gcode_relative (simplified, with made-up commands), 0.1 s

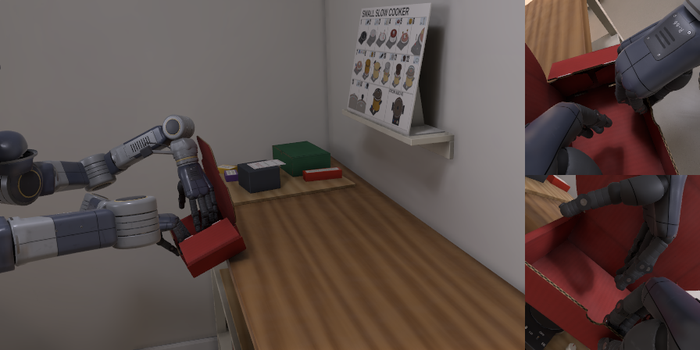R 445 200 873, 41 2 -91, 90 18 41, 0, tips 16 40 124, 23 52 126, 5 52 124, -12 50 122, -27 50 109. L 485 280 930, -9 24 -97, -33 91 26, 96, tips 15 12 123, 21 -106 124, 4 -106 125, -12 -107 121, -28 -104 102. Base. Camera 445 -1094 1421, 17 95 -28, 98 -19 -6

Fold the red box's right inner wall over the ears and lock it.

G4 P0
